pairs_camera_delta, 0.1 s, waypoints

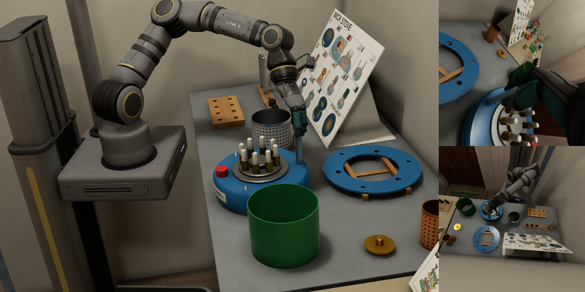R 182 -38 1297, 10 88 46, 14 45 -88, 15, tips 12 25 105, 20 51 105, 5 53 105. Base. Camera 734, -10 -88 -46

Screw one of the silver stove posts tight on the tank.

position x=+1 y=+0 z=+0 rotation rx=+0.0 ry=+0.3 rz=+0.0 grip=-15 thumb thumb_x=+2 thumb_y=+20 thumb_z=-6 index index_x=-1 index_y=-7 index_z=-3 middle middle_x=-1 middle_y=-8 middle_z=-3 | base forward=+1 left=+0 turn_left=+0.0
